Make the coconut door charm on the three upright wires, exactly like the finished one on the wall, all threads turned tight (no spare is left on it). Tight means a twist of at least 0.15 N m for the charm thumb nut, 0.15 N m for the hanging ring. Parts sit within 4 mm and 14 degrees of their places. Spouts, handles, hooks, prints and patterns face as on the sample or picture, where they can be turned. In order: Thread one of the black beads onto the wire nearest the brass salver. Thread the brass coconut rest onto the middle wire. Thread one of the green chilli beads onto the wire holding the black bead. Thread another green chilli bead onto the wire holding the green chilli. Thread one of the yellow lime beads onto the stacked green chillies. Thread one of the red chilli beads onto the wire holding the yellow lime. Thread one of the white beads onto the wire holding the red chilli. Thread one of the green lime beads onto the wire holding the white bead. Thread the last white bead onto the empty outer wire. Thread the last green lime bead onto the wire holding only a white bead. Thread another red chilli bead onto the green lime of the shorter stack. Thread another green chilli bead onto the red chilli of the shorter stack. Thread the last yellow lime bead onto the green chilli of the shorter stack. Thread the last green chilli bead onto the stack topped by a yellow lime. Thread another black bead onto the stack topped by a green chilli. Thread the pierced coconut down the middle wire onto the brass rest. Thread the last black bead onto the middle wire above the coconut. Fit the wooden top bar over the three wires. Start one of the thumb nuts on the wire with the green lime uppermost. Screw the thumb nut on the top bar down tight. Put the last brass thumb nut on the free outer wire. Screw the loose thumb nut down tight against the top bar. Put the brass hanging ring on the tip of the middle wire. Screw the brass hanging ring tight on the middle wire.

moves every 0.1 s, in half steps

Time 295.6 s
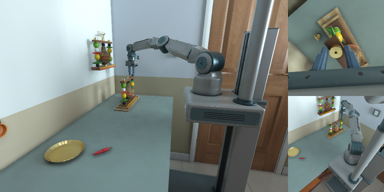C517 R474552591500600500585499447036e538488532

R500498500500384500500
R502500499500384500500
R499502498500386500500
R499500498500418500500
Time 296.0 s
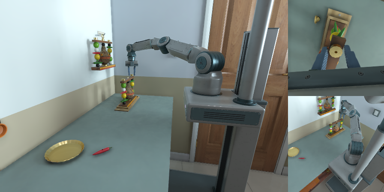C517 R474552591500600500596500526036e540489533

R500500500500464500500
hold
hold
R500500500500500500464
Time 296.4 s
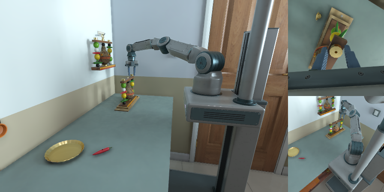C517 R474552591500600500594500534036e540489534

hold
hold
hold
R500500500500516500500
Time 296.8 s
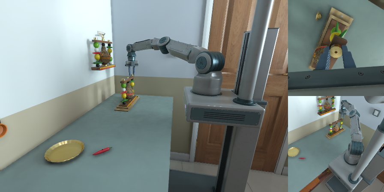C517 R474552591500600500594500533025e540489534

R500500500500560500500
R500500500500600500500
R500500500502616499500e500498500
R500500500502618499500
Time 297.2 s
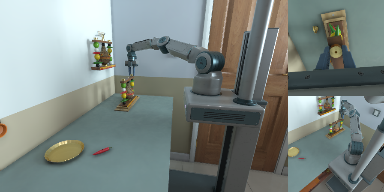C517 R474552591500600500593500463025e539488533

R500500500500620500500
R500500500500620500500
R500500500500620500500
R500500500500620500500
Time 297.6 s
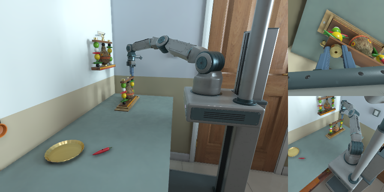C517 R474553591500600500540500408025e538488532

R500500500500620500500
R502500499500620500500
R502500499500620500500
R502500499500620500500
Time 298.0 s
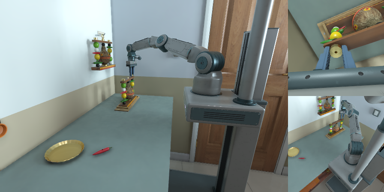C517 R474553591500600499445500417025e537486531

R500500500500620500500
R500500500499620498500e494502495
R500500500499618498500
R500500500500618500500
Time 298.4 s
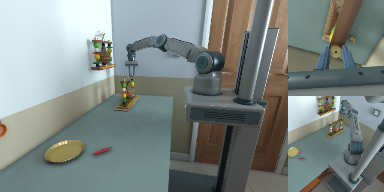C517 R474553591500600499402500479025e536486530

R500500500502620499500
R500500500500620500500
R500500500500620500500
R500500500500620500500
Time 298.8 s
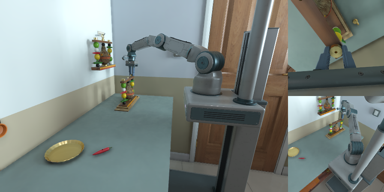C517 R474553591500600499422500562025e534484528

R500500500500620500500
R500500500500620500500e497500497
R500500500500620500500
R500500500500620500500
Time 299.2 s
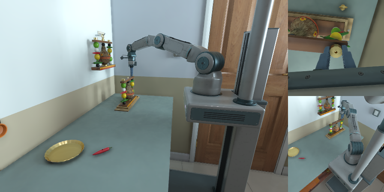C517 R474553591500600500510500599025e533484527

R500500500500620500500
R500500500500604500500
R500500500500560500500
R500500500500520500500
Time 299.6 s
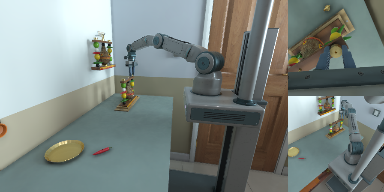C517 R474553591500600500564500577025e531483525

hold
hold
R500500500500500500511
hold
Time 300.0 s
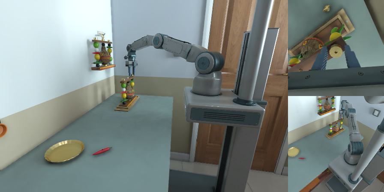C517 R474553591500600500565500576036e531483525

hold
hold
R500500500500486500500
R500500500500444500500
R500500500500404500500
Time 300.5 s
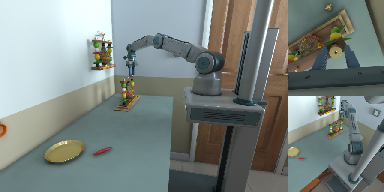C517 R474553591500600500550500586036e532483526

R500498500500388500500
R500498500500386500500
R500500500500386500500
R500500500500386500500e512504511
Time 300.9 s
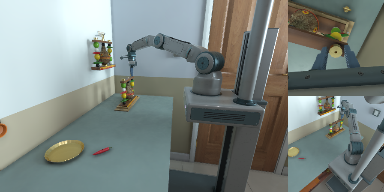C517 R474553591500600500469500595036e533484527

R500500500500386500500
R502500499500386500500
R499500498500386500500
R500500500500386500500
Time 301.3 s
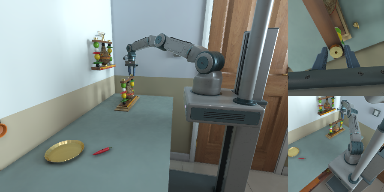C517 R474553591500600500408500540036e535485529

R500500500500386500500
R500500500500386500500
R499500498500386500500
R502500499500386500500
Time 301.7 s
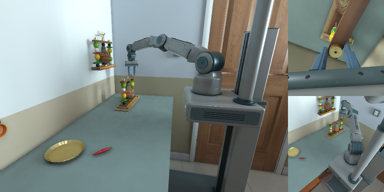C517 R474553591500600499409500458036e536485530

R502500499500386500500e509506510
R500500500500386500500
R500500500500386500500
R500500500502386499500
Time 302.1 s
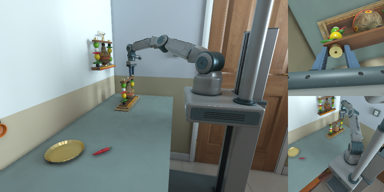C517 R474553591500600499471499404036e537487531

R500500500502386499500
R500498500500386500500
R500500500500386500500
R500500500500386500500
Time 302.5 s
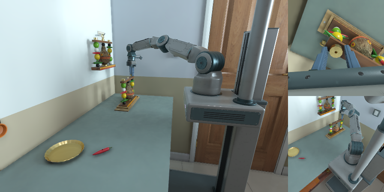C517 R474553591500600500552500415036e539487532

R500500500500386500500
R500500500500386500500e505512511
R500500500500386500500
R500500500500400500500
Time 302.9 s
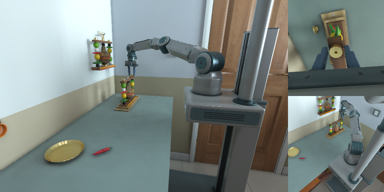C517 R474553591500600500598500483036e540489533

R500500500500442500500
hold
R500500500500498500500
hold
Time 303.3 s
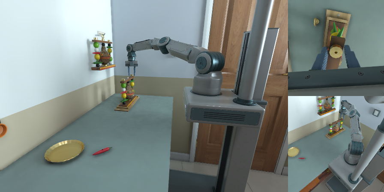C517 R474553591500600500600500508036e540489534

R499500498500500500464
hold
hold
hold
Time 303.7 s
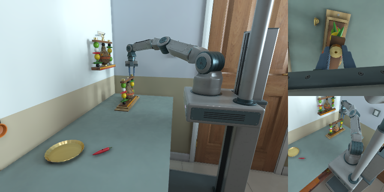C517 R474553591500600500600500509025e540489534

R500498500500514500500
R500498500500556500500
R500498500500596500500
R500498500500612500500
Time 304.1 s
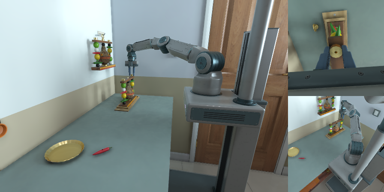C517 R474553591500600500596500471025e540488533

R500498500500614500500
R500498500500614500500
R500498500500614500500
R500498500500614500500e495498497
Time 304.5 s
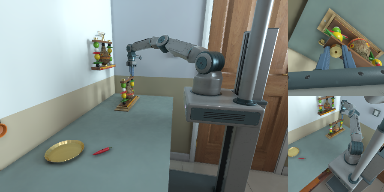C517 R474553591500600500551500414025e538487532

R500498500499614498500
R502498499500614500500
R502498499500614500500
R502498499500614500500
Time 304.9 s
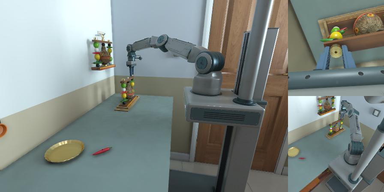C517 R474553591500600500460500408025e537486531

R500500500499614498500
R500500500500614500500e496502499
R501498498500616500500
R499498498500616500500
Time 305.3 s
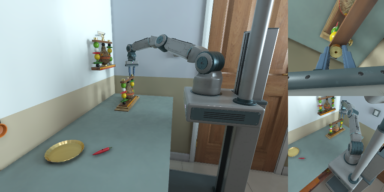C517 R474553591500600500409500459025e536486530

R499498498500614500500
R499498498500614500500
R499498498500614500500
R499498498500614500500
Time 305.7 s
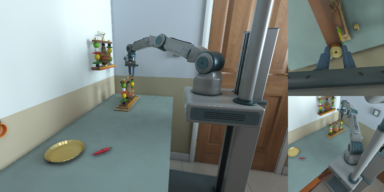C517 R474553591500600500409501542025e534485528

R500498500500614500500
R500498500500614500500
R500498500500614500500
R500498500500614500500e497498497
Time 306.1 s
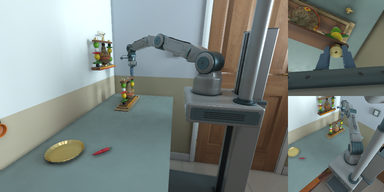C517 R474553591500600499471501596025e533484527

R500498500500614500500
R500500500500614500500
R500498500500600500500
R500498500500558500500
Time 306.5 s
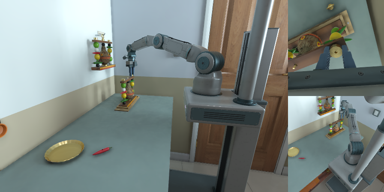C517 R474553591500600500558500582025e531484526

R500498500500520500500
hold
hold
R500498500500500500511
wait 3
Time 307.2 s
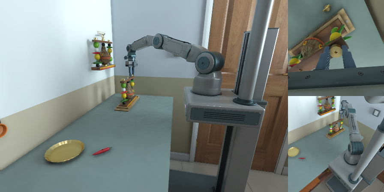C517 R474553591500600500565500576025e531484525

hold
hold
hold
hold
R499502498500486500500
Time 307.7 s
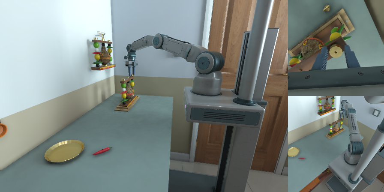C517 R474553591500600500565500576036e531484525

R499502498500442500500
R500500500500404500500
R502500501500390500500
R502500499500386500500
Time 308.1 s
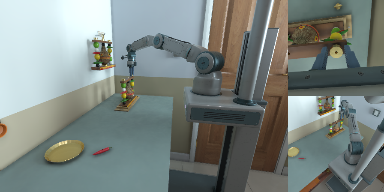C517 R474553591500600500512500599036e532484526

R500498500500386500500
R500498500500386500500e512506511
R500500500500386500500
R500500500500386500500
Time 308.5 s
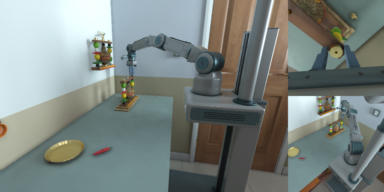C517 R474553591500600500441500581036e534485528

R500500500500386500500
R500500500500386500500
R502500499500386500500
R500500500500386500500
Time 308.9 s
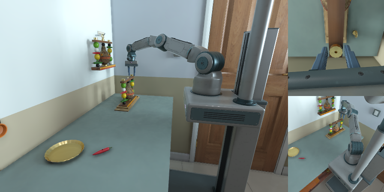C517 R474553591500600500400500499036e536485529

R500500500500386500500
R500502500499386498500
R502500499499386498500
R500500500500386500500e511504509
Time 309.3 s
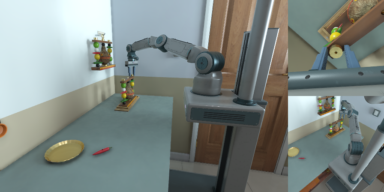C517 R474553591501600499434500425036e536486530

R500498500500386500500
R500500500500386500500
R499500498500386500500
R500500500500386500500
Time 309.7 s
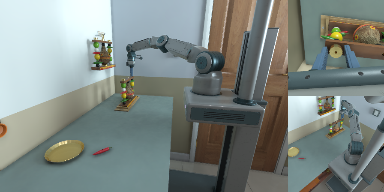C517 R474553591501600500513500401036e538487532

R500500500500386500500
R500500500500386500500
R500500500500386500500
R500498500500386500500
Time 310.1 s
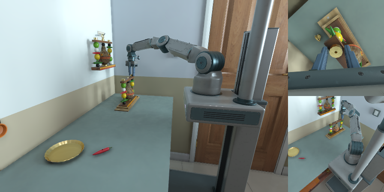C517 R474553591500600500583500444036e539487533

R500500500500386500500e509508508
R500500500500400500500
R500500500500442500500
R500500500500480500500
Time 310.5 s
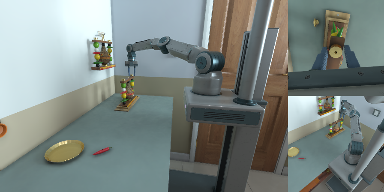C517 R474553591500600500600500507036e540489534

hold
R500500500
R500500500500502500464
hold
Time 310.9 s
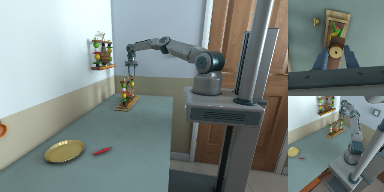C517 R474553591500600500600500509034e540489534

hold
hold
R499500498500514500500
R499500498500556500500
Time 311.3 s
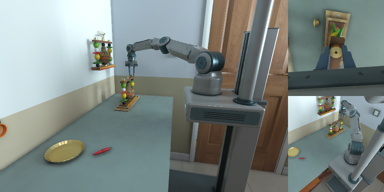C517 R474553591500600500600500499025e540489534

R499500498500594500500
R500500500500610500500
R500500500500614500500
R500500500500614500500
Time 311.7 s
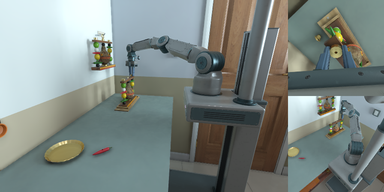C517 R474553591500600500576500434025e539488532

R500500500500614500500e501498498
R500500500500614500500
R500500500500614500500
R500500500500614500500
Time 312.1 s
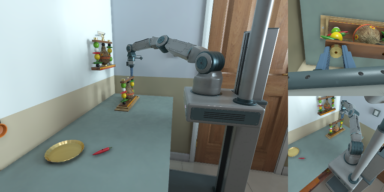C517 R474553591500600500491500400025e538487532

R500500500500614500500
R500500500500616500500
R500500500500616500500
R500500500500614500500
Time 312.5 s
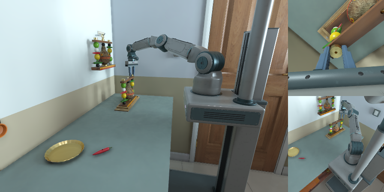C517 R474553591500600500426500433025e536486530

R500500500500614500500
R500500500500614500500
R500500500500614500500e498500499
R500500500500614500500
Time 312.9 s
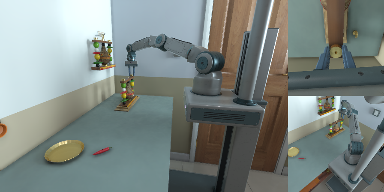C517 R474553591500600500402500522025e535485529

R500500500500614500500
R500500500500614500500
R500500500500614500500
R500500500500614500500
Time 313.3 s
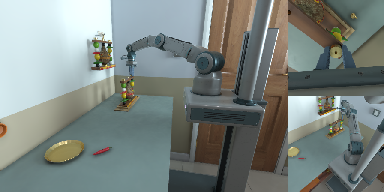C517 R474553591500600500451500587025e534484528

R500500500500614500500
R500500500500614500500
R500500500500614500500
R500500500500614500500e497498497
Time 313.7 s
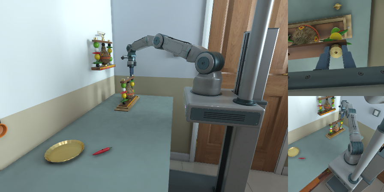C517 R474553591500600500533500594025e532484526

R502500499500600500500
R502500499500558500500
R500500500500520500500
hold
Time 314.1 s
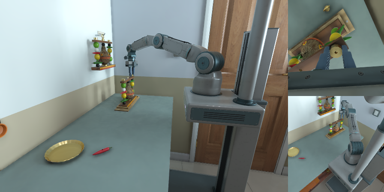C517 R474553591500600500565500576025e532483526

hold
R500500500500500500511
hold
hold
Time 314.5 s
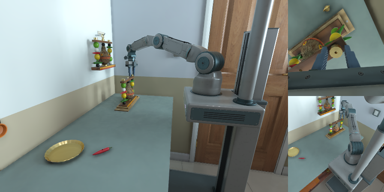C517 R474553591500600500565500576036e531484526

hold
R502498499500486500500
R502498499500444500500
R500500500500404500500
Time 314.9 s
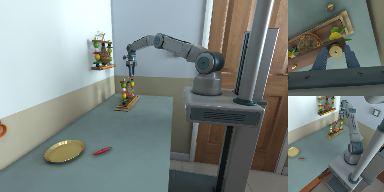C517 R474553591500600500550500586036e532483526

R499500498500388500500
R500500500500386500500
R500498500500386500500
R500500500500386500500
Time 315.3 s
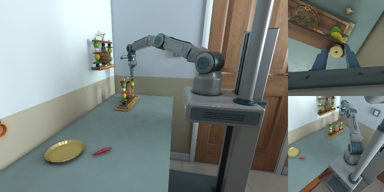C517 R474553591500600500460500591036e533484527

R500500500500386500500
R500500500500386500500
R500500500499386498500
R500500500499386498500e509510508
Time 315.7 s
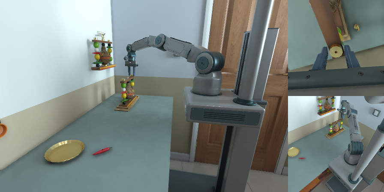C517 R474553591501600500405501530036e534485528

R499500498500386500500
R502500499500386500500
R500500500500386500500
R500502500500386500500
